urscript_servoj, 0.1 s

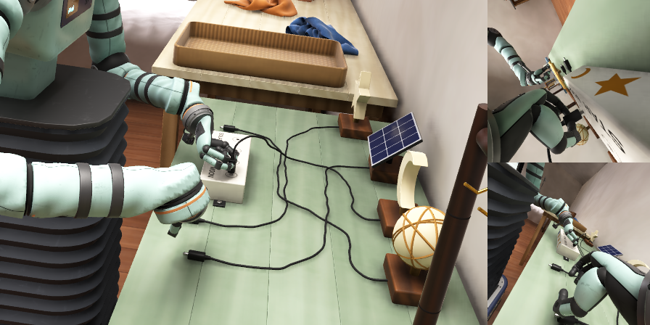R joints 7 55 -17 105 123 -72 -37, 348 -238 55, -15 33 -93, 36 90 26, 16, tips 14 19 90, 14 59 91, 5 37 62. L joints 9 18 -40 111 33 -32 -81, 420 -21 69, 91 -20 -36, 22 98 1, 3, tips 14 -28 90, 15 -49 91, 6 -38 53. Torso joints 244. Camera 440 -1141 605, -1 90 -43, 99 6 12
servoj([0.1145, 0.9662, -0.3050, 1.8365, 2.1516, -1.2573, -0.6515]) # right
rq_move(205) # right
set_thumb([0.014, 0.019, 0.090]) # right
set_index([0.014, 0.059, 0.091]) # right
set_middle([0.005, 0.037, 0.062]) # right
servoj([0.1531, 0.3066, -0.7017, 1.9293, 0.5795, -0.5507, -1.4074]) # left
rq_move(246) # left
set_thumb([0.014, -0.028, 0.090]) # left
set_index([0.015, -0.049, 0.091]) # left
set_middle([0.006, -0.038, 0.053]) # left
set_torso([0.244])

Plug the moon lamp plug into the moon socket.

servoj([0.1160, 0.9661, -0.3055, 1.8355, 2.1518, -1.2578, -0.6508]) # right
set_index([0.014, 0.060, 0.092]) # right
set_middle([0.005, 0.036, 0.063]) # right
servoj([0.1545, 0.3130, -0.7079, 1.9129, 0.5786, -0.5288, -1.4167]) # left
rq_move(255) # left
set_thumb([0.019, -0.050, 0.076]) # left
set_index([0.020, -0.027, 0.075]) # left
set_middle([0.006, -0.037, 0.053]) # left
